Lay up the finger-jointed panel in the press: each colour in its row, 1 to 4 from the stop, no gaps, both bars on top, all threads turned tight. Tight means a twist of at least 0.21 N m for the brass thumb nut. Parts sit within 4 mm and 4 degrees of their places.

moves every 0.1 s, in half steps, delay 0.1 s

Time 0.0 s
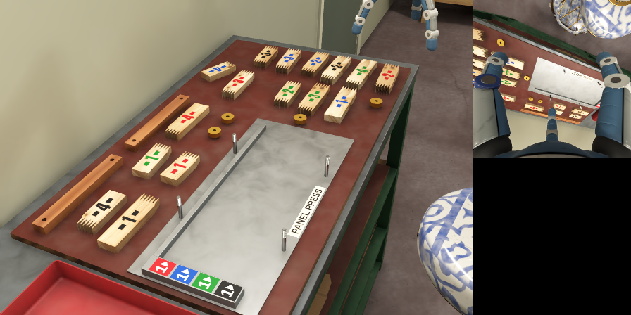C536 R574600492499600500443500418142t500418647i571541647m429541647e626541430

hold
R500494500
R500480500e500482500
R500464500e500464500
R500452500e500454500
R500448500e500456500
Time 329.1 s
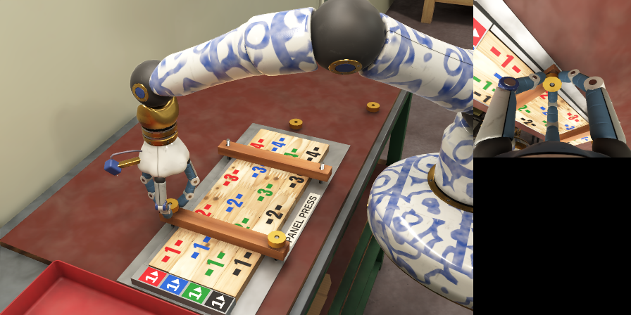C536 R462662443499600500510500599026t500480646i518509646m482512646e531568411

R502500501501614498500
R500498503501614498500
R500498503500614500500i478496490m514484491
R500500503500616500500e498524479
R500498503500616500500i476499490m511481491
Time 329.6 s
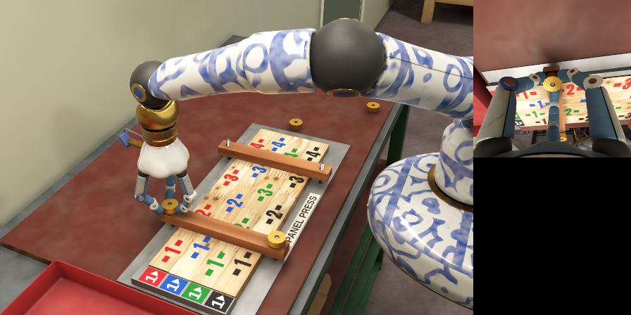C536 R462662443499600500590501544025t500480646i520506646m485514645e531574405

R500498503500592500500i475501489m509479491
R502500501500548500500i475505490m508476490
Ri477509491m507472489
R503498500
hold
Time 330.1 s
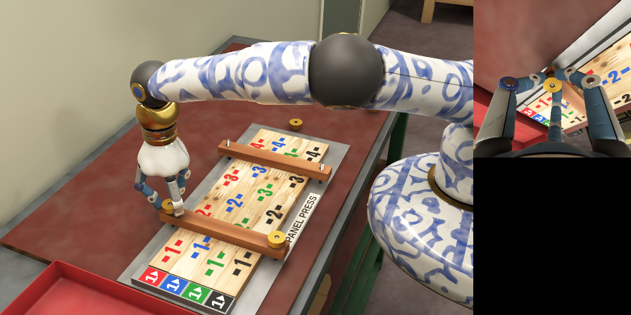C536 R462662443499600500599501484025t500481646i519502644m487518645e530577403

Rt500508497i490501496m507488495
Rt500501500i500499500m501500500
Rt500499500i500501500m499500500
Rt500499499i500503500m497500500
Rt500498499i500503500m496500500
Rt500498500i501503500m496500500
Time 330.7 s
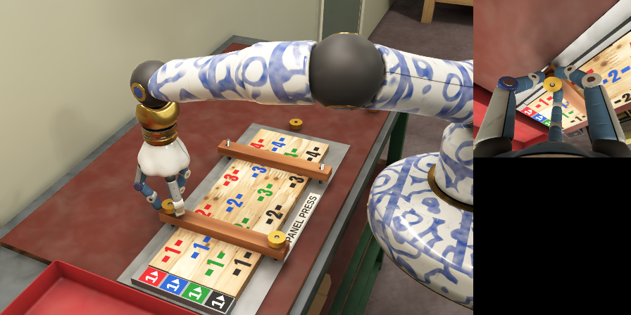C536 R462662443499600500599501484029t500479646i522500645m488520645e530577402

Rt500493500i506508501m492500501
Ri506512501m492498501
Rt500495500i503510501m493497501
Rt500498501i500506501m495497501
R500484500500498500500m497498501
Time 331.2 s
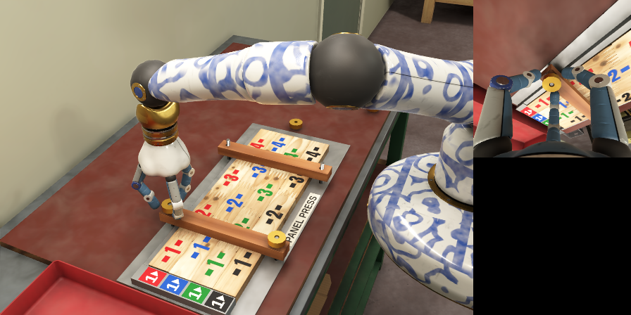C536 R463662443499600500599501483042t500471646i527512646m478518646e530577402

R504458498500494500500
R516452492500472500500m499499500
R535472483500436500500e531462485
R548492475500410500500e537458480
R555498473500402500500
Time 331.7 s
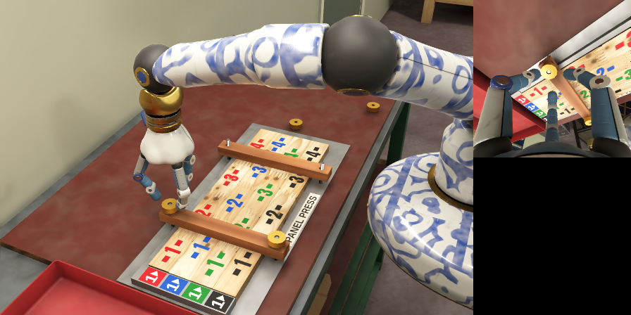C536 R466655442499600500600501505044t500470647i526514646m475515647e535571401

R555498473501400498500
R555500473501398498500
R555500473501398498500
R553498475500400500500e542452506
R553498475500400500500
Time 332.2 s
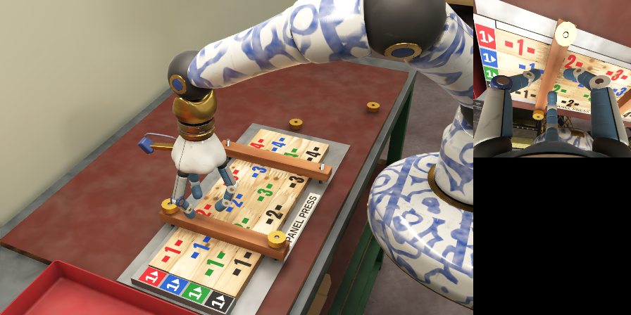C536 R480655434499600500557500582044t500470647i526514646m474515647e546557400

R553500475501400498500
R555500473500400497500
R553498475500400497500
R553498475500400500500
R555500473500400500500
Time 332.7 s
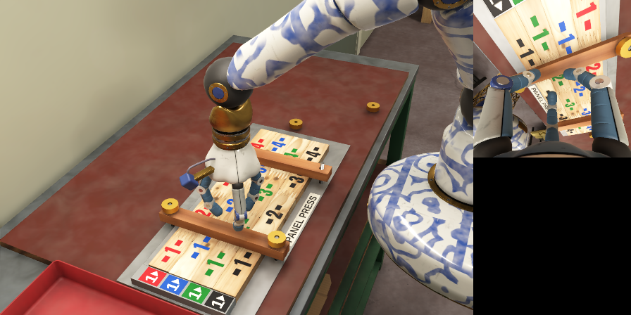C536 R494655427499600500471500596044t500470647i526514646m474515647e557545405

R555500473500400500500e538470526
R552498473501402498500
R547504477500414497500
R536514482500432497500
R523526489500458500500
